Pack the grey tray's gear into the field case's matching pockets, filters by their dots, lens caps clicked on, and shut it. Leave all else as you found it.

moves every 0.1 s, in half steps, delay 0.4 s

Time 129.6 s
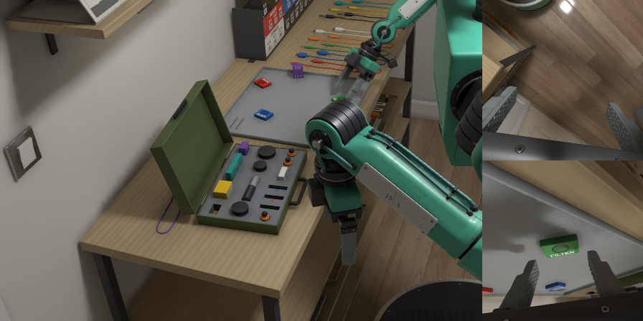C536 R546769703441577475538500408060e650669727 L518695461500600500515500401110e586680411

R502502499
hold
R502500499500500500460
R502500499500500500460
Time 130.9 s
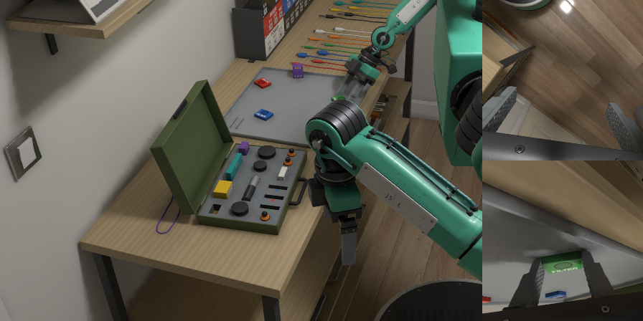C536 R546775703441577475540501408047e647670728 L519695461500600500515500401110e586680411

R498468494499498498500e519498493
R495438485499494498500
R484420461504480494500
R473422433507464489500
R463440420511450483500
R463460418513444483500
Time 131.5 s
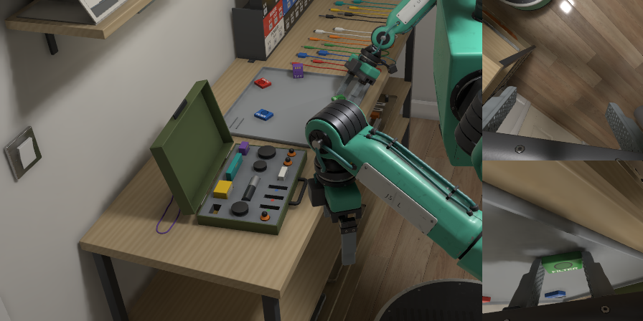C536 R546773703441577475540500408047e648670728 L518695461500600500515500401110e586680411

R466474421516440484500
R469480424518440485500
R471486428519438487500
R472490431522438490500
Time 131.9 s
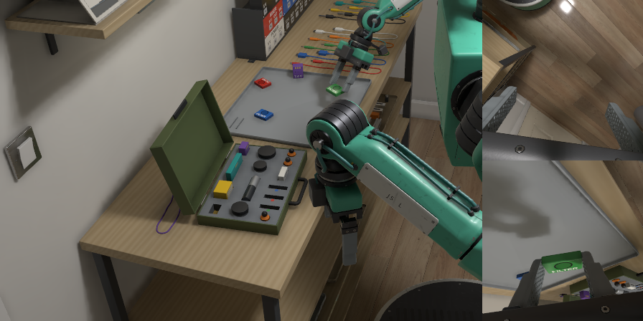C536 R541758691454583467560501420047e646670728 L519695461500600500515500401110e586680411

R473492433523438492500
R473494435524438496500e372532492
R474496439525438498500e374522485
R475498441525438500500e378516479
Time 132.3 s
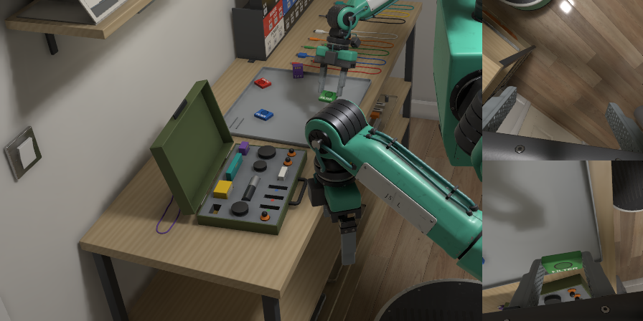C536 R533753675480591463588500453047e625679733 L518695461500600500515500401110e586680411

R477498440524438502500
R475498441523438507500
R478500442522438509500
R478498444521438512500
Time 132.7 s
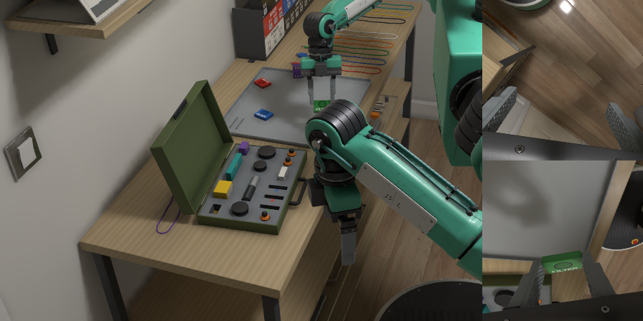C536 R527752662499597475600500496047e600686733 L518695461500600500515500401110e586680411

R476498445520438514500
R476498445519436517500
R478500444517436519500e430496457
R478498442514436521500
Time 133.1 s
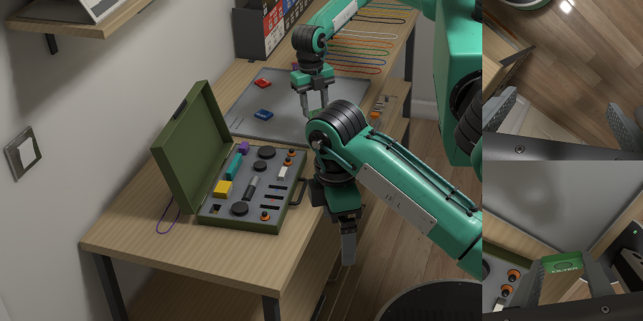C536 R521752649503600493591500541047e576689726 L518695461500600500515500401110e586680411

R476498445512438521500
R476498445509438525500
R476500443507436525500
R478500442502436525500e476498479
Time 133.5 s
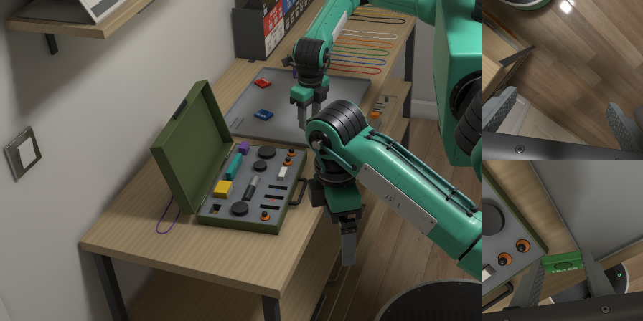C536 R516752637492599507564500577047e560690717 L518695461500600500515500401110e586680411

R478500442500436525500e482494485
R475498441497438527500
R474498439494438525500
R474498439491436524500
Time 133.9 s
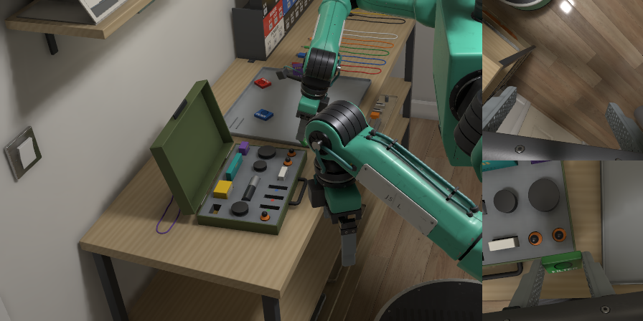C536 R510752625472596507522500597047e551690711 L518695461500600500515500401110e586680411

R474498437489436523500
R471498436486438522500e500500500
R469498430483438519500e494498496
R468498426481438517500e488496491
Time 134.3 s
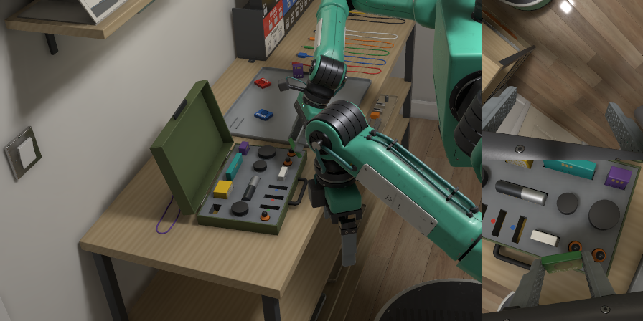C536 R504752613456589490477500597047e548690708 L518695461500600500515500401110e586680411

R467500423478438516500e474488475
R466500421477440514500e460470463
R469502428480450509500
R472506438485462505500
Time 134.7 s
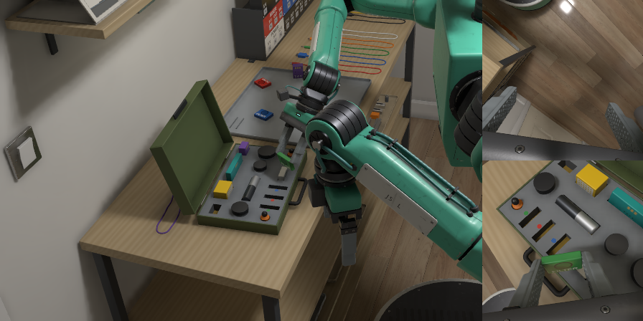C536 R498752598454580462436499577047e547691707 L518695461500600500515500401110e586680411

R478514455489474504500
R483520470493484505500
R493520486494492502500e483504476
R501518496e491506486
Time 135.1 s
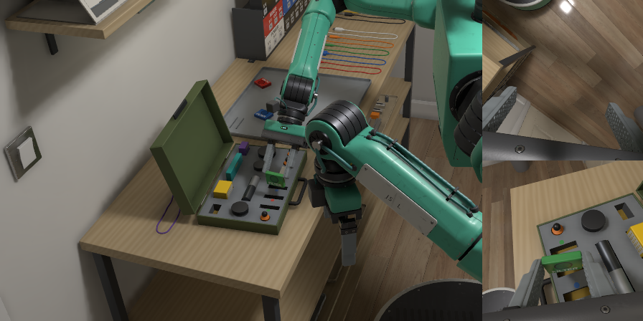C536 R490753582469569435410500543047e539686700 L518695461500600500515500401110e586680411

R502512499e495508491
R503508501e499510496 Le500494500
R503504501
hold
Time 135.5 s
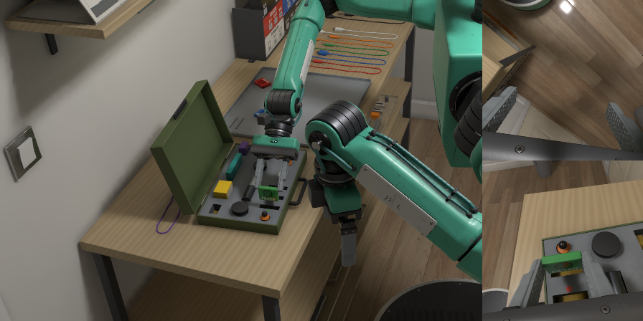C536 R486757575477564427405500530047e533684693 L518695461500600500515500401110e586680411

hold
hold
hold
R503498501
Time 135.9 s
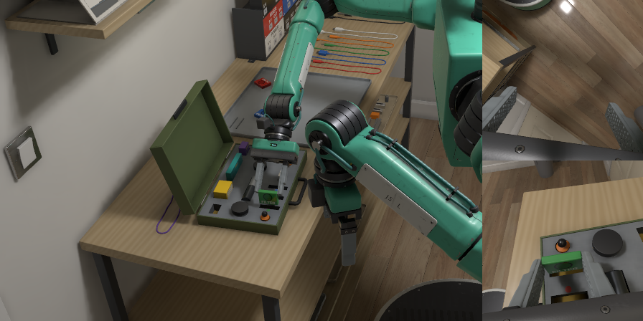C536 R486759574477564427405500530047e533685692 L518695461500600500515500401110e586679411

hold
R503498503
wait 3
R502504499502498499500
R504510499
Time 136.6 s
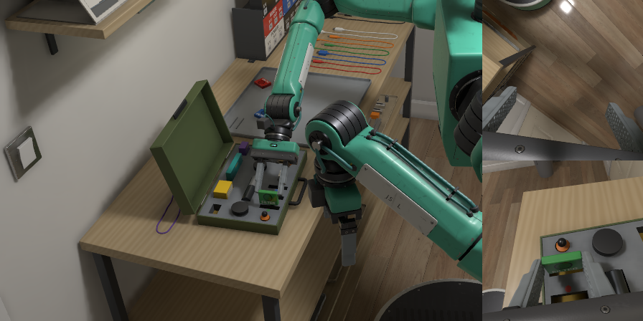C536 R486760575477564427405500530047e533685692 L518695461500600500515500401110e586679411

R504512499
R503512501501500502500
R503516501
R504520501
R504518501
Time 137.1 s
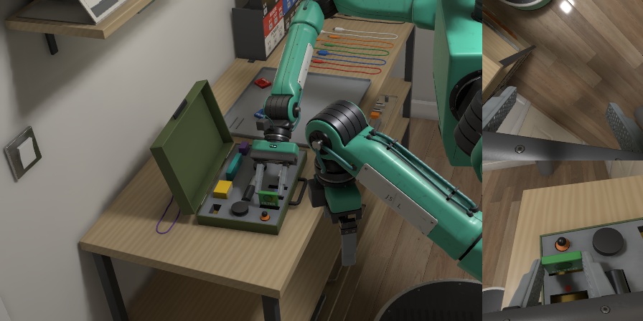C536 R486761574478565427404500529047e532685692 L518695461500600500515500401110e586679411

R503514501
hold
hold
R503498501
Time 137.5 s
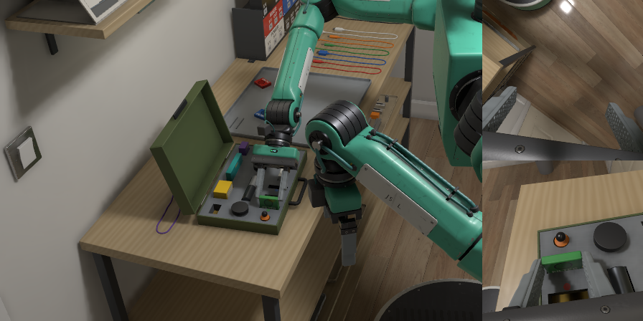C536 R486764574477565427404500529047e532688691 L518695461500600500515500401110e586679411

hold
R503498501500500500510
hold
hold
hold
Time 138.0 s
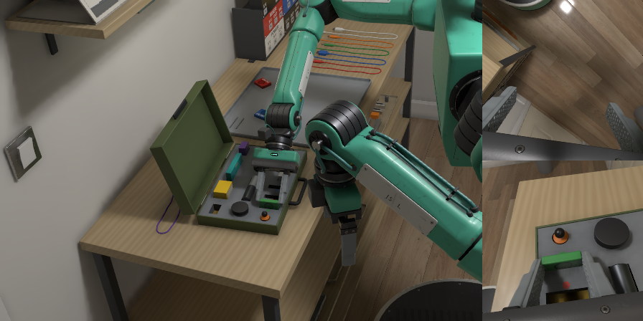C536 R486767574477565427404500529047e532689691 L518695461500600500515500401110e586679411

hold
hold
R503468501
R503444509500502500503
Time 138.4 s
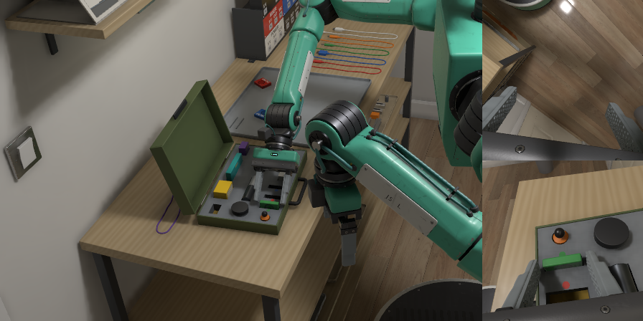C536 R486767574478565427404500529057e532689691 L518695461500600500515500401110e586679411

R501452552498504501500
R503480599498506501500
R502494626498510501500
R501498631496512501500
R501500629496512501500e593522580
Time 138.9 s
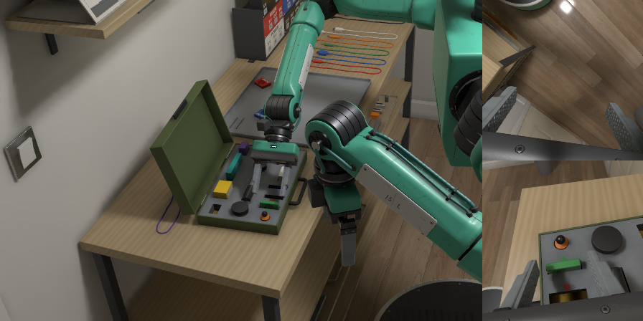C536 R486760576477565428405500530060e533686692 L518695461500600500515500401110e586679411

R498500628496514501500e595518571
R498498628496516501500
R499500630496516501500
R499500632496516501500
